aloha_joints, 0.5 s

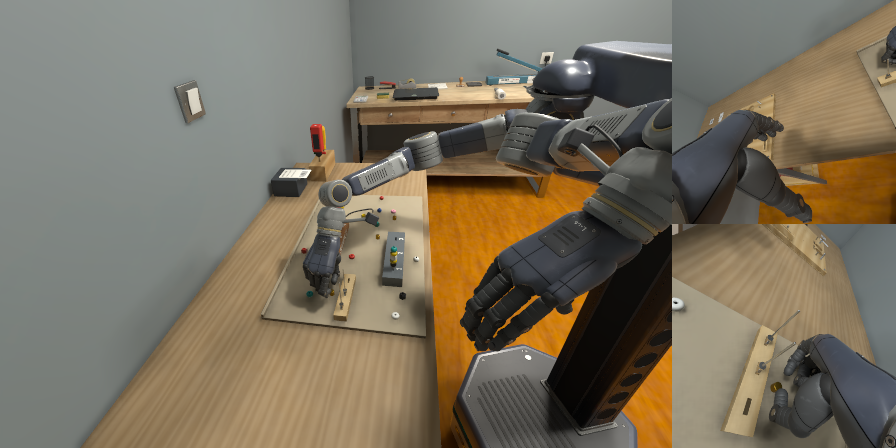R joints 28 71 -82 50 97 -56 -47, 638 -129 827, -1 0 -100, 51 86 0, 9, tips 17 30 106, 18 65 108, 6 43 74, -10 41 66, -21 39 60. L joints -49 97 60 116 -75 -99 -63, 442 230 1088, 0 0 -100, -100 0 0, 96, tips 15 12 123, 21 -106 124, 4 -106 125, -13 -107 122, -28 -104 102. Torso joints 538. Base. Camera 669 457 1402, -9 -83 -55, -98 15 -8
[-0.852, 1.686, 1.045, 2.027, -1.306, -1.731, -1.101, 1.00, 0.015, 0.012, 0.123, 0.021, -0.106, 0.124, 0.004, -0.106, 0.125, -0.013, -0.107, 0.122, -0.028, -0.104, 0.102, 0.496, 1.243, -1.427, 0.880, 1.689, -0.983, -0.816, 0.10, 0.017, 0.030, 0.106, 0.018, 0.065, 0.108, 0.006, 0.043, 0.074, -0.010, 0.041, 0.066, -0.021, 0.039, 0.060, 0.538, 0.000, 0.000, 0.000]

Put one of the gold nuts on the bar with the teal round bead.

[-0.851, 1.686, 1.045, 2.028, -1.305, -1.731, -1.101, 1.00, 0.015, 0.012, 0.123, 0.021, -0.106, 0.124, 0.004, -0.106, 0.125, -0.013, -0.107, 0.122, -0.028, -0.104, 0.102, 0.480, 1.204, -1.419, 0.837, 1.681, -0.961, -0.859, 0.09, 0.017, 0.030, 0.106, 0.018, 0.065, 0.108, 0.006, 0.043, 0.075, -0.010, 0.041, 0.066, -0.021, 0.039, 0.060, 0.538, 0.000, 0.000, 0.000]
